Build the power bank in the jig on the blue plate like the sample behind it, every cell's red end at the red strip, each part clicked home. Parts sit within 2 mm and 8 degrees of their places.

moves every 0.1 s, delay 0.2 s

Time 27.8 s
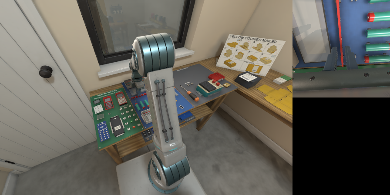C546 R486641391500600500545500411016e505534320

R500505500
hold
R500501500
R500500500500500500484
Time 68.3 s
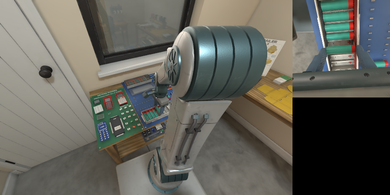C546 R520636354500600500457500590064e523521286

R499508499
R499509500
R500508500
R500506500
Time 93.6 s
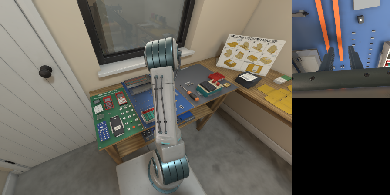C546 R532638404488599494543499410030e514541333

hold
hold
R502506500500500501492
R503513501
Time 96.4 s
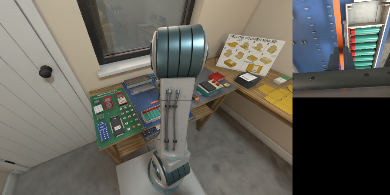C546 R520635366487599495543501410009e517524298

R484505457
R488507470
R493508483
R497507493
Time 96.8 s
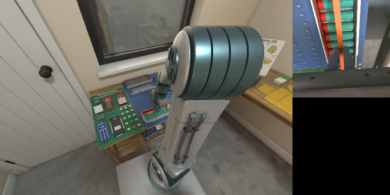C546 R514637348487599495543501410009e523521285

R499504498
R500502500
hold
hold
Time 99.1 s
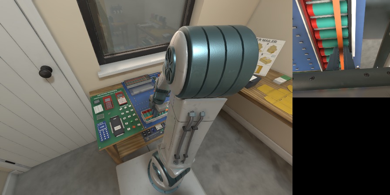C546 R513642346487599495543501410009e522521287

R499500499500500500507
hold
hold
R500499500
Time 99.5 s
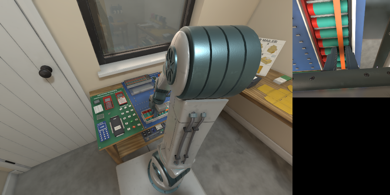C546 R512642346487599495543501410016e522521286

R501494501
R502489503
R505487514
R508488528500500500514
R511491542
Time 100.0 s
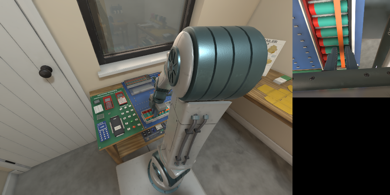C546 R513638348487599495543501410016e522521286

R513493550
R514496555
R514498556
R514499556
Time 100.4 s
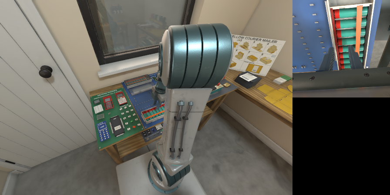C546 R518635365487599495543501410030e516524301

R514499555
R513501555
R513502555
R513503553
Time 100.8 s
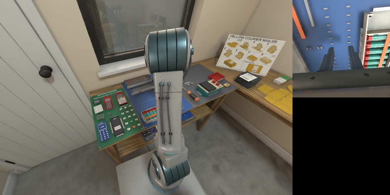C546 R524635388487599494543500410030e512533320

R512505547
R507507533
R503508519
R501506507
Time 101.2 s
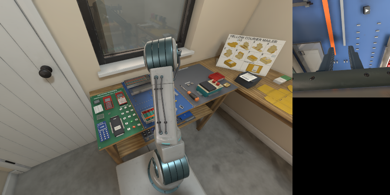C546 R529637408487599494543500410030e513543336

R500504502
R500502500
hold
hold
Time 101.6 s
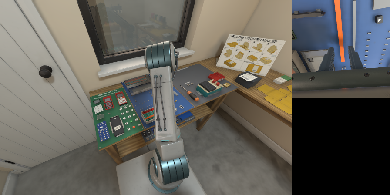C546 R529639412487599495543501410030e513545338

hold
R501506500500500500492
R502513501
R502515500
R500513499
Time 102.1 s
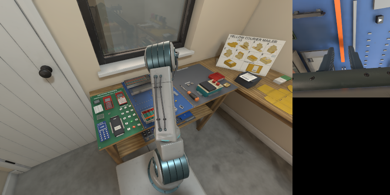C546 R529641412487599495543501410022e513545339

R499509499
R499506500
R499503500
hold
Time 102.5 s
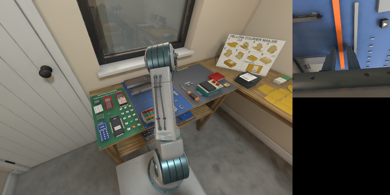C546 R529646412487599495543501410022e513547340

hold
R500500500500500500478
hold
hold
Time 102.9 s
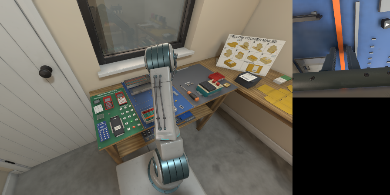C546 R529646412487599495543501410020e513547340

hold
R500499500
R501496500
R501491499
R499484491
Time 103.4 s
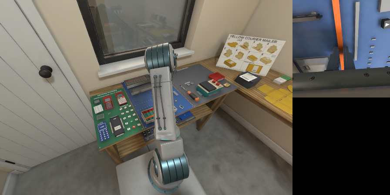C546 R529646412487599495543501410009e513547340

R495479481
R490479467
R487484456
R484490450499500500500
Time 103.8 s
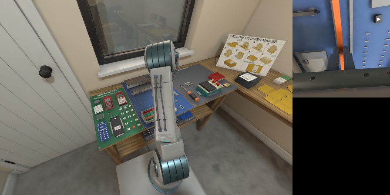C546 R528639406487599495543501410009e513540332

R483494449
R483497449
R483498448
R482499448
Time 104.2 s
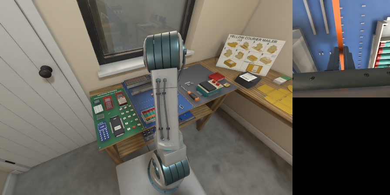C546 R521635386487599495543501410009e513529314

R482501449
R483503452
R484505457
R489507470
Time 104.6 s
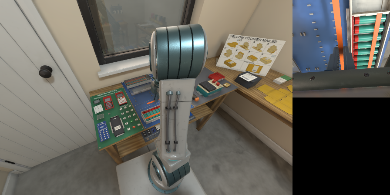C546 R514635365487599495543501410009e517523296

R493508483
R497507494
R499505498
hold
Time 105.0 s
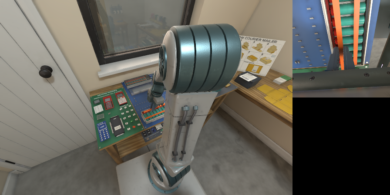C546 R510638354487599495543501410009e519522290

hold
hold
R500502500
R500504500
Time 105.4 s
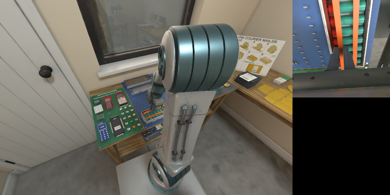C546 R510639353487599494543500410009e519522291

R500505500
R499504500
R498503499
R497502499
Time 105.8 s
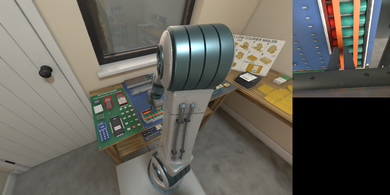C546 R510641353487599494543500410009e518522292

R498502499
R499502499
R500503500
R500504500
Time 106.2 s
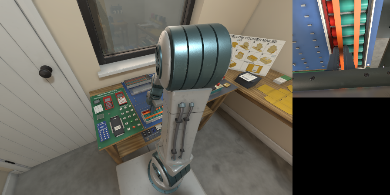C546 R509642353487599494543500410009e518522293

R500505500
R500505500
hold
hold
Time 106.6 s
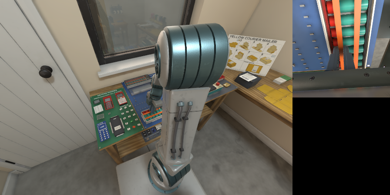C546 R509642353487599494543500410009e517523294

R500502500
R500500500
hold
R500500500500500500510
R500499500500500500507
hold
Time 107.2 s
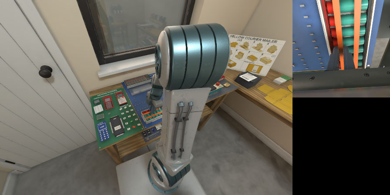C546 R509642353487599494543500410010e518523293

hold
hold
R500496500
R501493500
R507493503502500497500
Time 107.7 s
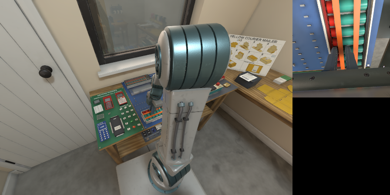C546 R509642353487599494543500410016e518522292

R513496506504500493500
R515499508504500491500
R514502507504500491500
R509502505
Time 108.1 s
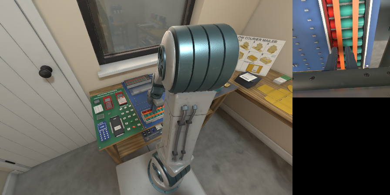C546 R512640355493600498543501410016e519522290

hold
hold
R500500500500500500484
hold
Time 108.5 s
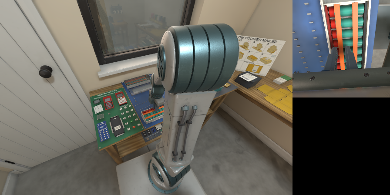C546 R516640356500600500543501410016e519522291

hold
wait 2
R500502500
R500504500
R500506499
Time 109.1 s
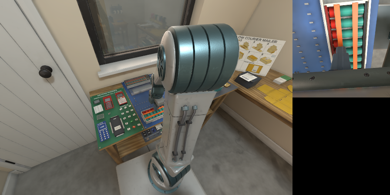C546 R516640356500600501543501410000e519522291

R500506499
R500507499
R500508500
hold
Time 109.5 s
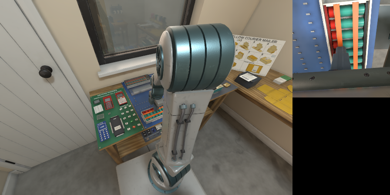C546 R516642356500600501543501410000e518522292

hold
R500499500
R501491501500500499500
R507486510501500497500
R515485520503499495536
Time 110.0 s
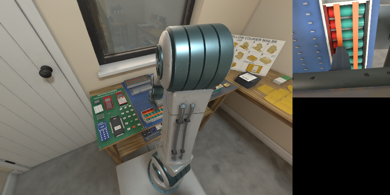C546 R516641356500600500543501410000e519522290

R523490532504499492500
R529493538505499489500
R532496542507498486500
R532498543509498484500e481507524
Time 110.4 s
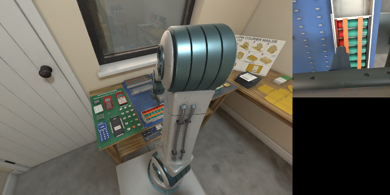C546 R523636366508600505544501410000e517523295

R533499543509497483500
R532500543509497483500
R531501541509498485500
R528503536508498487500
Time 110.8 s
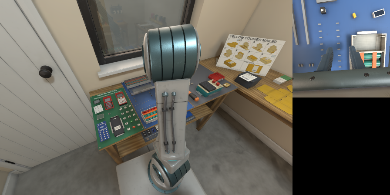C546 R536635383530594516548500412036e509527306

R521506526506499490500
R513507515504499493500
R506505507503499496500
R503504502
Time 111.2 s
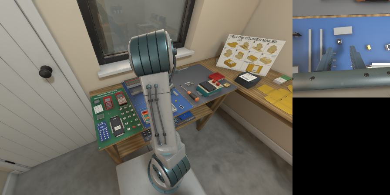C546 R546637396544586525549500413036e502532315

hold
hold
R500500500
hold
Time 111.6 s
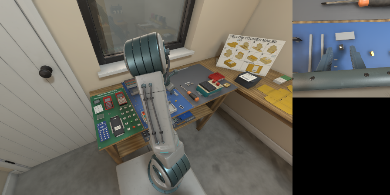C546 R548638397546585527550501413036e501533316

R501501501500500500485
R504506503500499500500
R507512505
R508514505
R506512504
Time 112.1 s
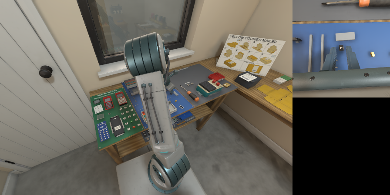C546 R549640398546585527551501414021e501534319

R504508503
R503505502
hold
hold
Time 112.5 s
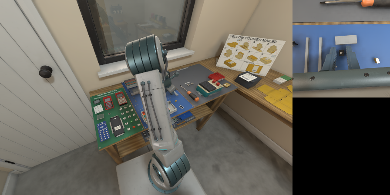C546 R551645400546585528551501414021e500536322

R500500500500500500479
hold
hold
hold
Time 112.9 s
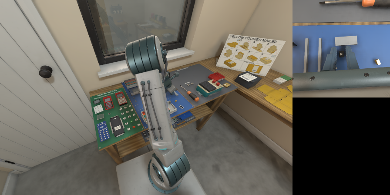C546 R551645400546585528551501414010e501536322

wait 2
R498496499
R495492499500499500500
R489487506500495500500
R483484516500489500500
R478485531500480500500
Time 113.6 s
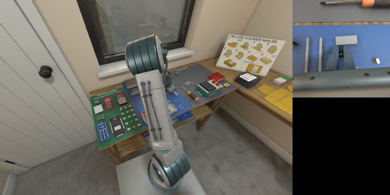C546 R549642400545585529553501415010e501535320

R476489542500472500500
R475494549500465500500
R475496550500461500500
R476498549500459500500
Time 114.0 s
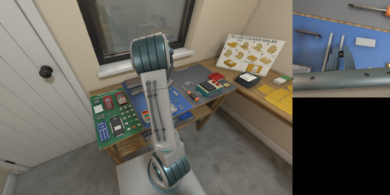C546 R541638413535585540576500435010e508534322

R477499547500459501500
R477501546500459501500
R476501547500459501500
R477503546501461501500
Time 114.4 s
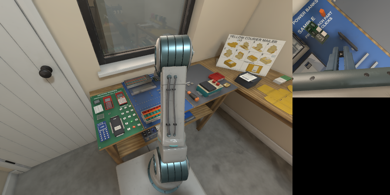C546 R531637433508585552599500486010e529539331

R479504543501465501500
R485506531501474501500
R490508519500482501500
R495507508500490500500
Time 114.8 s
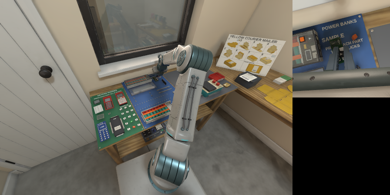C546 R522638451480585549593500538010e547554344

R497506504
hold
hold
hold
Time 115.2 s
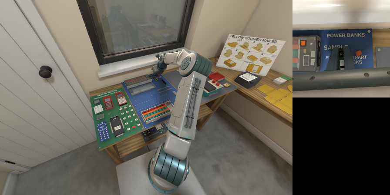C546 R520641455474585546587500549010e550559347

R499503500
R499506500500501500500
R500507500
R500505500
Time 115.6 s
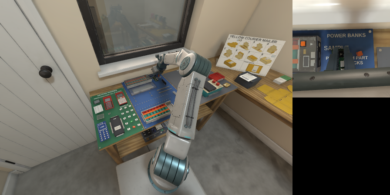C546 R519642455474585546588500548010e550559347

R500504499
R500504499
R500505500
R500508500
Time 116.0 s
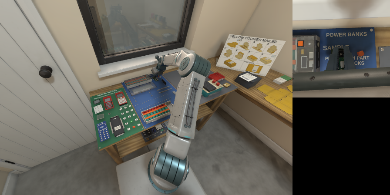C546 R519644455475585547588500548010e550560347

R500509500
R500511500
R500511500
hold
